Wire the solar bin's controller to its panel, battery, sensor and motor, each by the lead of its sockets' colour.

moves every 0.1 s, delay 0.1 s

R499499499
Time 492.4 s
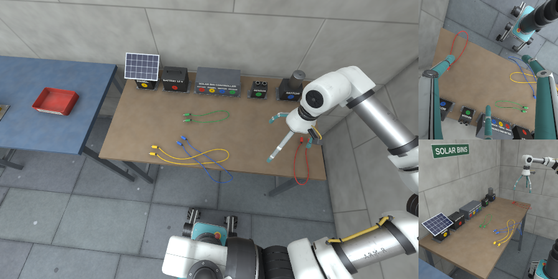C565 R570663322500600500402500518175t500404700i583548700m417548700e623605252

R499498499t500506500i495497500m505497500
R498496499t500512500i490494500m510494500
Rt500512500i490494500m510494500
R498496499t500511500i491495500m509495500
Rt500511500i490495500m510495500
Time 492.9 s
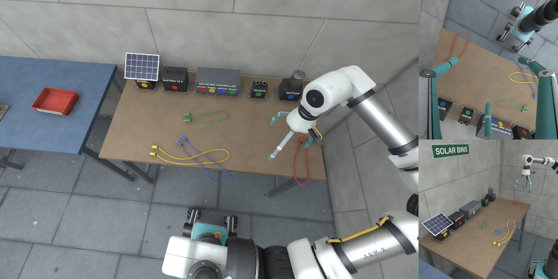C565 R570663322500600500402500518157t500415700i574542700m426542700e623605252

Rt500511500i490495500m510495500
Rt500511500i491495500m509495500
Rt500511500i491494500m509494500
Rt500511500i491494500m509494500
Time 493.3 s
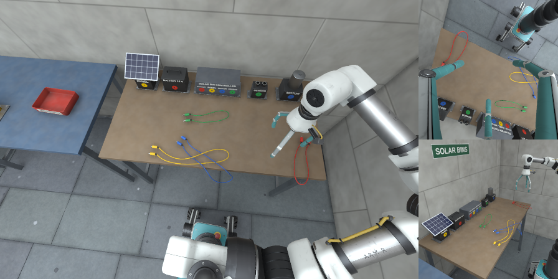C565 R570662322500600500402500518130t500429700i562536700m438536700e623605252

Rt500511500i490494500m510494500
R498498499t500511500i490495500m510494500
R497498498t500511500i490494500m510494500
Rt500511500i490494500m510494500
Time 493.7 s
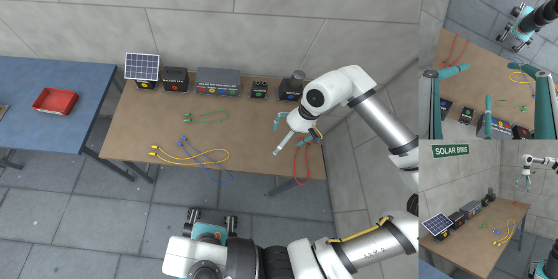C565 R570662322500600500402500518102t500444700i550529700m450529700e623605252

Rt500512500i490494500m510494500
Rt500512500i490494500m510494500
Rt500512500i490494500m511494500
Rt500512500i489494500m511494500
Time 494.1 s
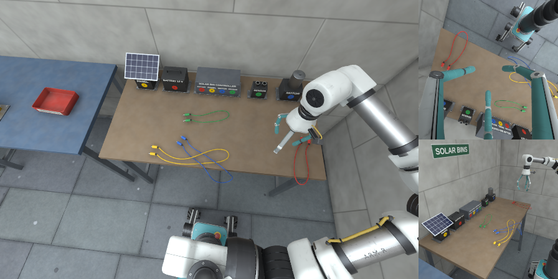C565 R570662322500600500402500518072t500459700i538522700m463521700e623605252

Rt500513500i489494500m511494500
Rt500511500i489494500m511494500 B499507500
Rt500506500i495497500m505497500 B498518500
Rt500503500i495497500m504498500 B497531500
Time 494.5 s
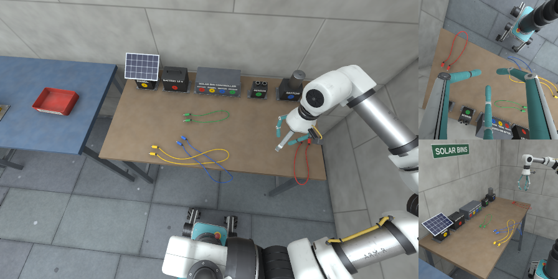C565 R569662322500600500402500518041t500475700i524514700m476514700e622604252

Rt500507498i492496498m508496498 B497543500
Rt500501500i498499500m502499500 B496553500
Rt500499500 B495559500
Rt500496501 B494562500
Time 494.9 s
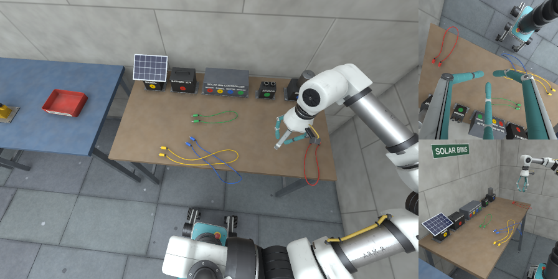C565 R566662322500600500402500518025t500481699i517510699m483510699e618603254

B494564500
B494562500
B495558500
B496552500
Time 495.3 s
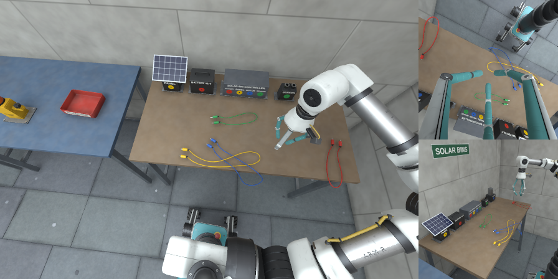C565 R569662322500600500402500518032t500478700i519511700m481511700e622604253

B496544500
B497533500
B498521500
hold
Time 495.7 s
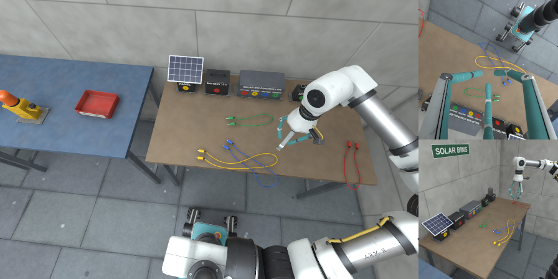C565 R572662321500600500402500518032t500478700i519511700m481511700e627605251

hold
hold
hold
hold
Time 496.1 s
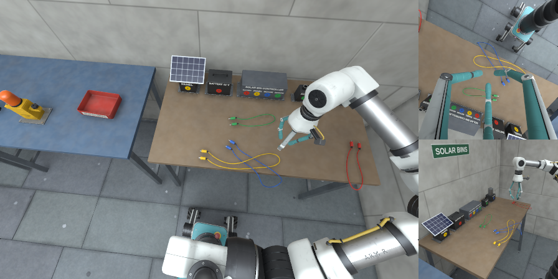C565 R572662321500600500402500518032t500478700i519511700m481511700e625605251

hold
hold
hold
hold
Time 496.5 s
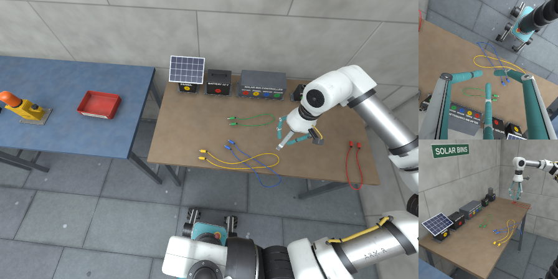C565 R570662322500600500402500518032t500478700i519511700m481511700e623604252

hold
R497504505502496501500
R493510511503492502500
R490517520505486503500
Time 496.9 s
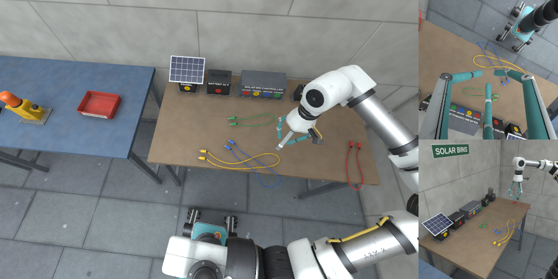C565 R570663322500600500402500517032t500478700i519511700m481511700e623605252

R488523526507482505500
R487526530508479505500
R486528531509478506500
R486528532509478506500
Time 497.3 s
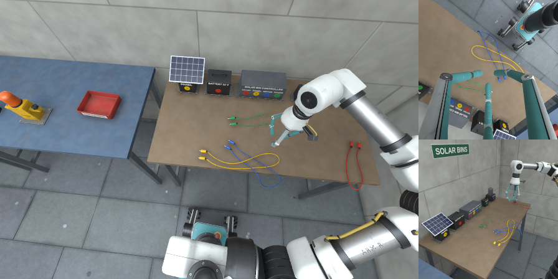C565 R567668329496600505400495502032t500478700i519511700m481511700e624609256

R486528533509478506500
R486528533509478506500
R486528532509478506500
R486528532509478506500e502521513
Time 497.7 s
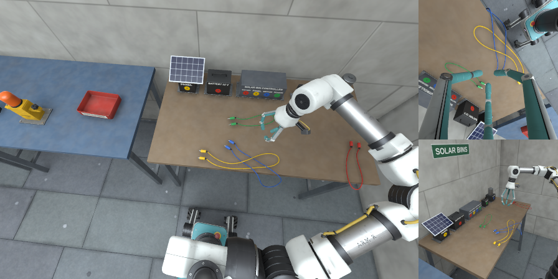C565 R562678340486598512403490476032t500478700i519511700m481511700e625616261

R486528533510478506500
R486528533510478506500
R487529533509478506500
R487529533509478506500
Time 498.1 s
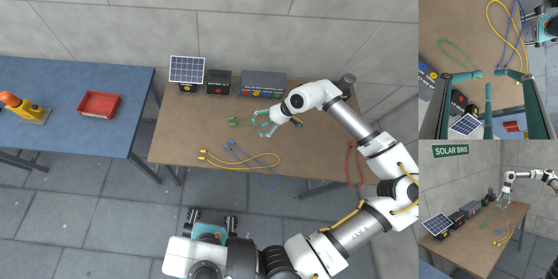C565 R557687352476596517414487452032t500478700i519511700m481511700e624622267

R486529533509478506500
R486528533510478506500
R486528534510478506500
R486528534509478506500
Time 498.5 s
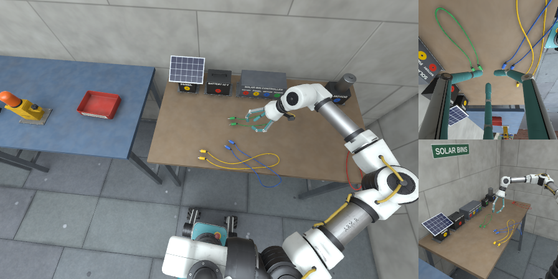C565 R552697363465592518430487430032t500478700i519511700m481511700e623632274

R487529534509478506500
R486529534509478506500
R486530534510478506500
R485531534510478505500
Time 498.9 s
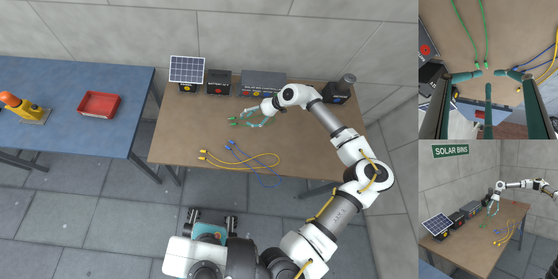C565 R546707376452587516454491412032t500478700i519511700m481511700e618642283

R484533532509479505500
R483533525507484504500
R484531518505489503500
R489521509
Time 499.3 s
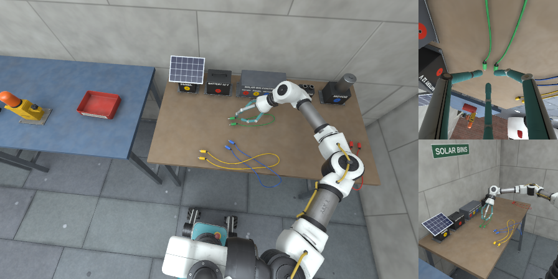C565 R542717385445582512474497403032t500478700i519511700m481511700e609654292

R494510503
hold
hold
hold
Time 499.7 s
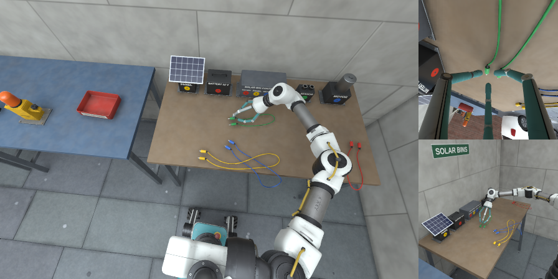C565 R539724389442581511481500402032t500478700i519511700m481511700e605658295

R497508500500502500500t500498500i502501500m498501500
R495517500501504500500
R495523500501505500500t500498500m498501500
R496522500
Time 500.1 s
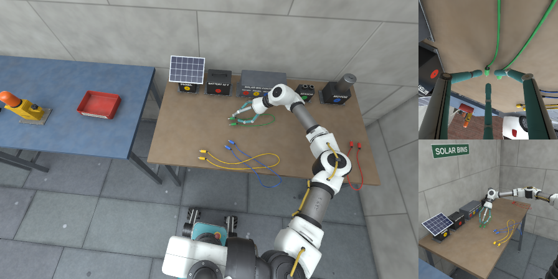C565 R538725389442581511480500402034t500476700i520512700m480512700e606659295

R498518500
R498514499
R498512499i507501502
Rt500506500i503498503m505497500
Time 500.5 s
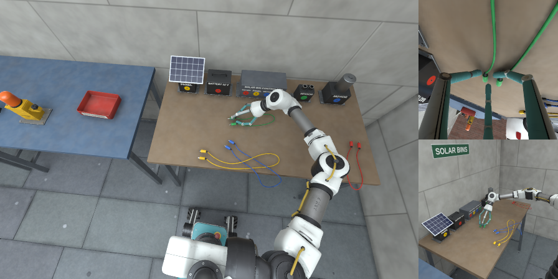C565 R538732390443581514476501403032t500475700i513511697m479512700e606662295

Rt500512500i500495504m510494500
Rt500513500i499494504m511493500
Rt500502499i507499503m502499499
Rt500520492i484486492m524486489
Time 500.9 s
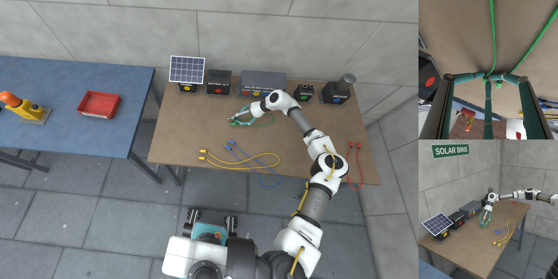C565 R538733391443581515476501403013t500485700i505507697m487508700e605663295

Rt500536483i465476477m543475474
Rt500547475i452470463m553468461
Rm548469463
R498503497499500499500
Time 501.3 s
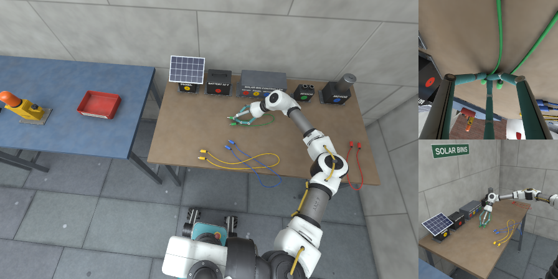C565 R537733390443581515476501403001t500489697i503502696m498506696e606663294

R499503498i453473465m544469465
R499503498i454474466
Rm540467466
hold
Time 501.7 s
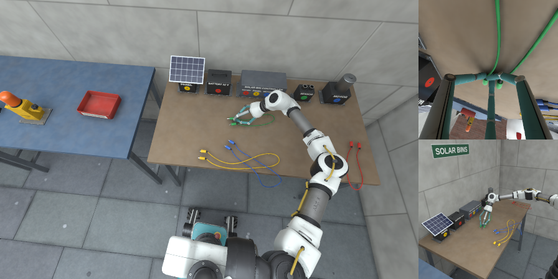C565 R537733390443581515476501403002t500489697i502500694m504508695e606663295

hold
R499492498
R500481498e501488500
R502466498500502500500
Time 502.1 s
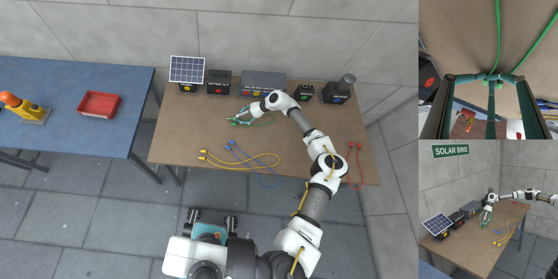C565 R537733390443581514476500403002t500489697i502500694m504509695e606663294

R505455498500505500500t500539481i460478474m532470474
R512456497500511500500t500532486i468483481m524475481
R519462498500516500500t500524491i477487489m516479489
R524469497500520500500t500521493i481490492m511482492
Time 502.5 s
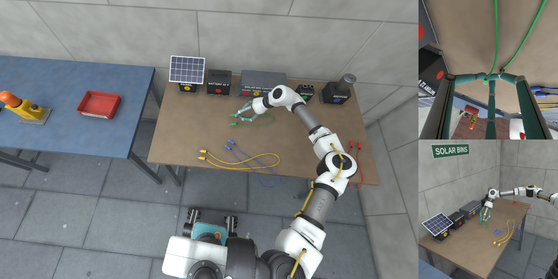C565 R539723390444581516473500404003t500489697i502500694m505509695e609655292

R526474497500522500500m512482491
R527479497500523500500
R528482498500524500500
R529486498500524500500
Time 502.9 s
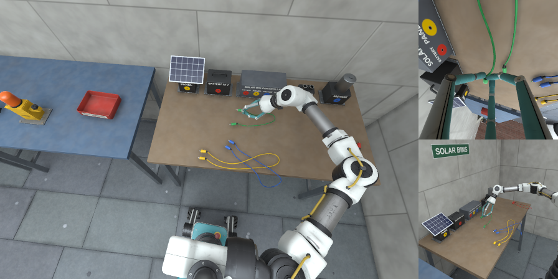C565 R548713390450581530449500414003t500488698i502500695m504509696e617649284

R529489498500524500500t500521492i482491492m511482492
R529492498500524500500i483491492m511483492
R529495498500524500500m510483492
R530498498500523500500e510485483
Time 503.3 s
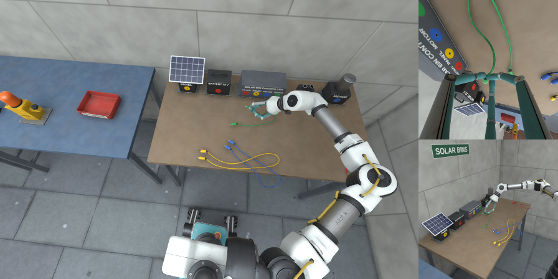C565 R559709391460581543427500431003t500488698i502500695m503509696e623643277

R530501498500523500500t500520493
R531504499500524500500
R532507499500524500500t500522492i481490491m513481491
R532510500500524500500t500520493i484491493m510483493
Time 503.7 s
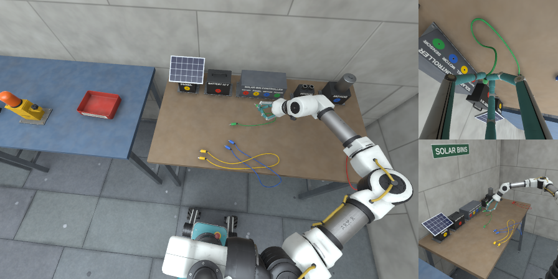C565 R570709391472581552412500453003t500488699i502500695m503509696e625638272

R533511500500524499500
R532513500500524499500
R532513500500524499500i485492493
R532516501500524500500t500519493m509484493
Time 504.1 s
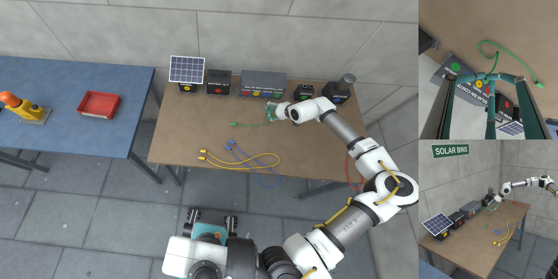C565 R582713392488581558402500479003t500487699i502500696m503509696e626634270

R532517504500523500500i486492494
R526519509500518500500m508484494e495511511
R518520512500513500500
R509515510
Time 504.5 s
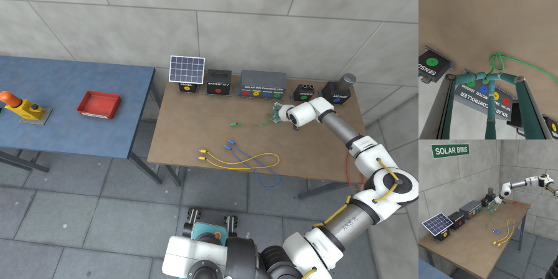C565 R594719394503581559400500504003t500487699i502500696m503509696e625633272

hold
R500501502500501499500
hold
hold
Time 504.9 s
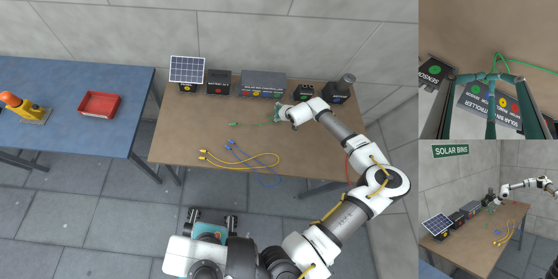C565 R597724397506581559401500510003t500487699i502500696m503509696e623636275

Rt500518494i487493494m508485494
hold
hold
R498498499
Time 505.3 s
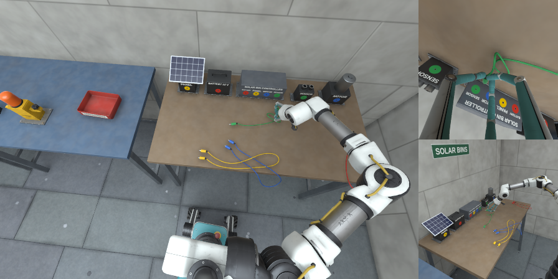C565 R597724397507581559401501510003t500487699i502500696m503509696e623636275

hold
Ri487493495
Rm507485495
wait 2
R498498504501504500500t500517494i488494495m506485495
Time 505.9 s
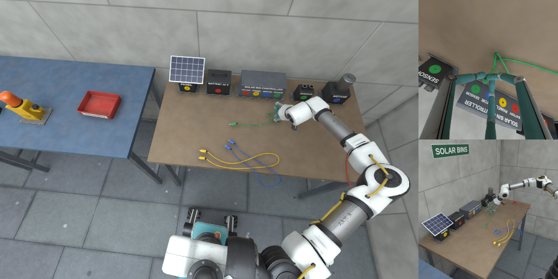C565 R597724397507581559401501510003t500487699i502500696m503509696e623636275

R497499510502508500500i489494495m506486495
R496499516503512500500
R496500519503515500500t500516495i489494496
R497499521504516499500
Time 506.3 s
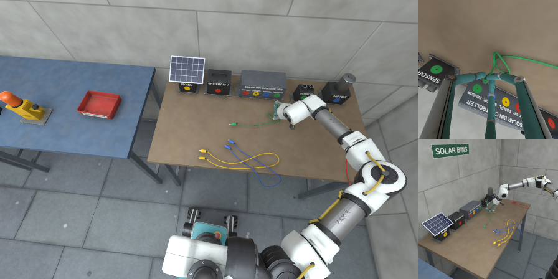C565 R596724400510580559401500517003t500487699i502500696m502509696e620636278

R497499523504516499500
R498499525503512499500
R499499526502508500500i490495496m504487496
R500499522501504500500t500515495i491495496
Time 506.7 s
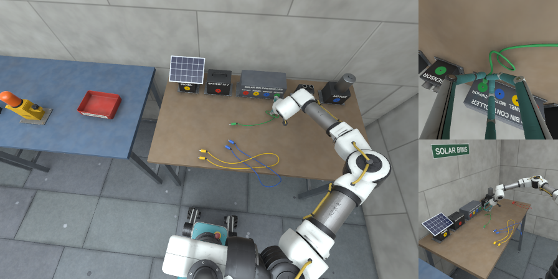C565 R597724407521578559406500534003t500487699i502500696m502509696e613635287

R501499516i492496497m503487497
R501498512t500514495m503488497e491505509
R500498509
R499498506m503488497
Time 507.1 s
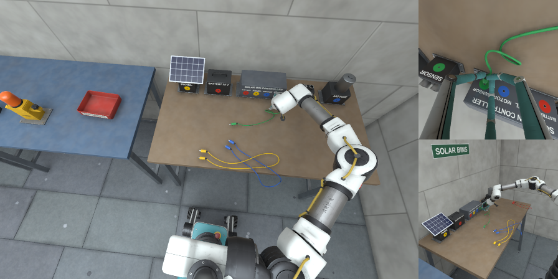C565 R598724414523577559407499537003t500487699i502501696m502510697e609637291

R499497505t500517494i489494495m506486495
Rt500521493i485492493m510484493
Rt500524491i481490491m514482491
Rt500526490i478489489m517480489
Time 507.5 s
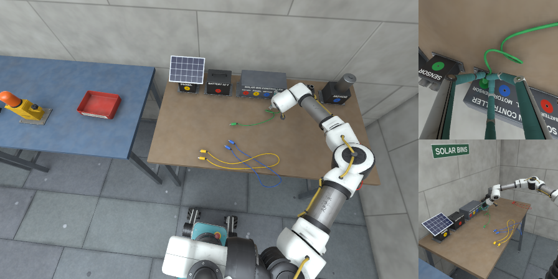C565 R598724415523577559407499537003t500487700i502500696m502509697e607637292

Rt500528488i475487487m519479487
R499498504t500529488m519479486
R499497510t500528488m519479487
R499497516
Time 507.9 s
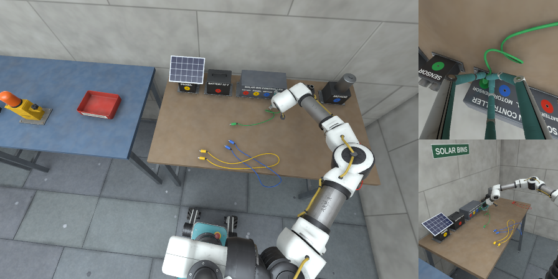C565 R598723415523577559407499537003t500487699i502500696m503508696e607637292

R499498518
R499496518t500530488i473487486m519479486
R499498514t500531487i472487485m520479485
R499498510t500533486i469486484m520478484
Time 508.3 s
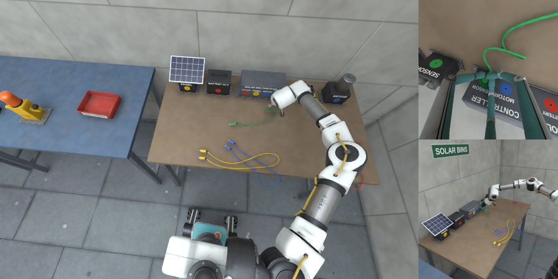C565 R598723419523578558407500538005t500486699i504498695m505507696e605639295

R499499505i467486483m520478484
R499499503t500535485i466485482m522477483
R499499502
R499499503i466485482
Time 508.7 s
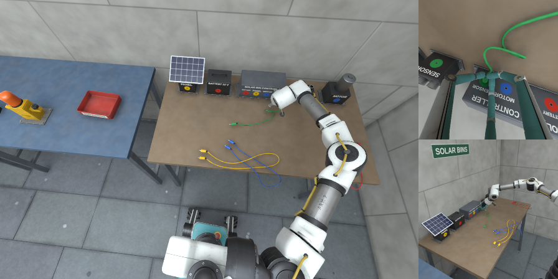C565 R598723419524578558408500538006t500487699i505498696m506507695e605639295

hold
hold
R499499499t500533486i467485483m521477484
R498499496
R498499495
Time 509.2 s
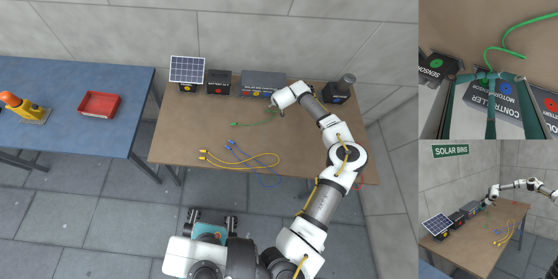C565 R598723419524578559407499538006t500487699i504498696m506507695e605638295

hold
Rt500529488i472487486m517479487
Rm517479486
Rt500530488i471487485m518479486
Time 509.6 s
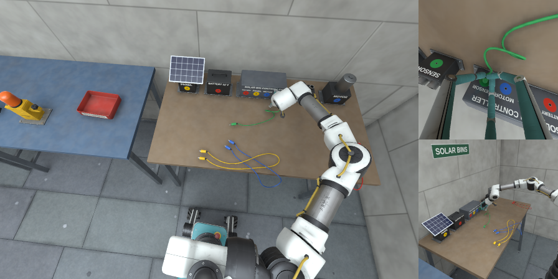C565 R598723417523577559407499537005t500487699i504499696m505508696e606638293

Rt500529488i472487486m517479486
Rt500526489i475489488m516484488
Rt500513495i490497496m503492496
Rt500499499i506506502m487501502
Rt500494500i513509503m482504503
Rt500493501i515510504m484503503
R499498498t500494501i512507503m490499502
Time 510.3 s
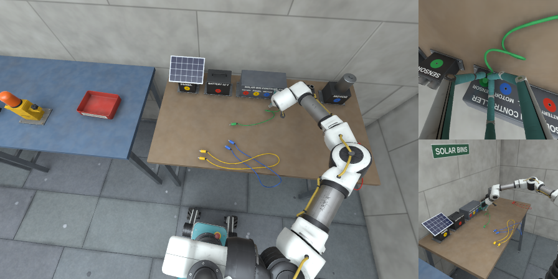C565 R598723417523577559407499537010t500485699i507504697m494510698e606638293

Rt500498501i503502501
Rt500501500i499499500
hold
hold
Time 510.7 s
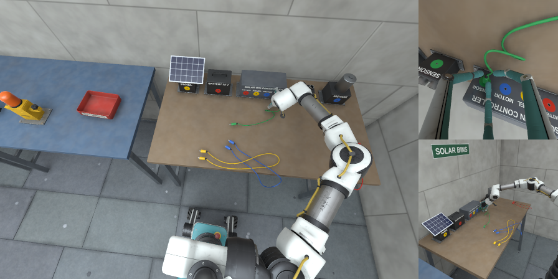C565 R598723417523577559407499537025t500481700i517510700m484509700e607638292

R498495496t500499500m499500500
R496490492t500499500
R494482486500499500500t500496500i503502500m497502500
R491476479500496500500t500497500m497502500
R492476478499492500500
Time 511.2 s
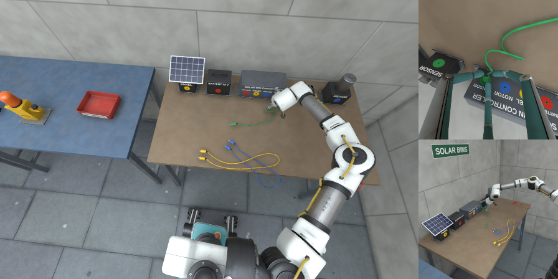C565 R597721415523577559407499537027t500480700i517510700m483510700e608636291

R494483481499487500500
R496493486499483500500
R498500490499481500500
R498503492499480500500e518516485
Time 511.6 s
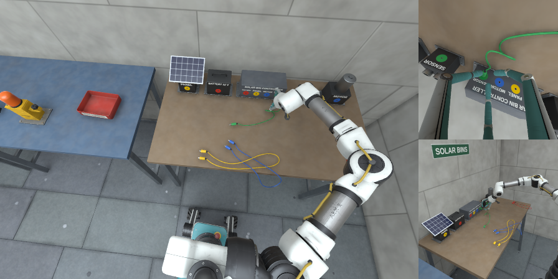C565 R595715410517577561404499528032t500478700i519511700m481511700e615633284

R499503493499480499500e516517486
R499503494500480499500e514519489
R499503494500480500500e513521490
R499504494499480500500e512524490
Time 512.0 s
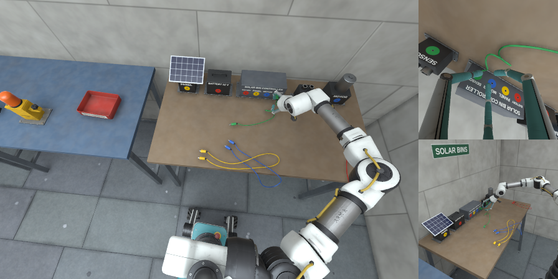C565 R594716407504578562400500506032t500478700i519511700m481511700e620637279

R499503495500479500500e511525490
R499503495500479500500e509526492
R500503494500479500500
R499503494500480500500
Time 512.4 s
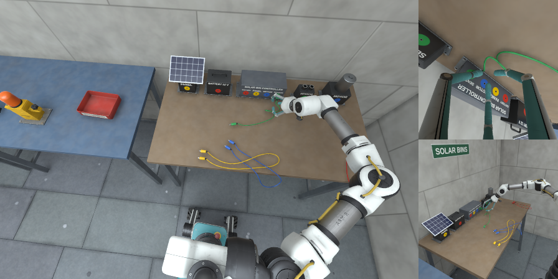C565 R593718405488579560402500480032t500478700i519511700m481511700e623644276

R499504494499480499500
R499503495500480499500
R498503495500479499500
R498503495499479500500
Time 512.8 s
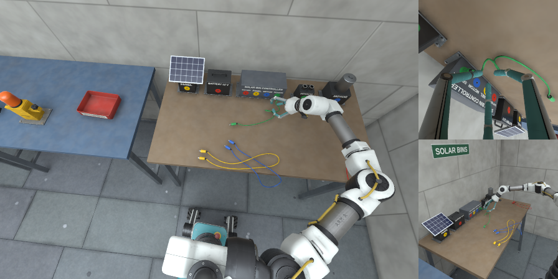C565 R592720403475580555409501458032t500478700i519511700m481511700e624651275

R498504495499479500500
R498504495499480500500
R497503495500480500500
R498503496500481500500
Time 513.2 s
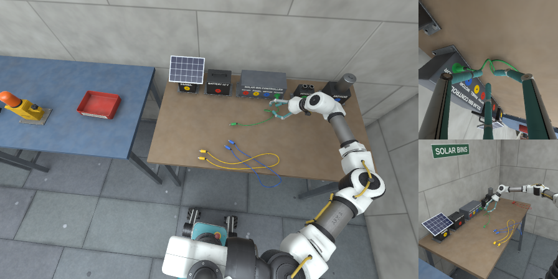C565 R591721402463580547422500438032t500478700i519511700m481511700e622656278

R498502496500483499500
R498502497500488499500
hold
R498499498500497500500
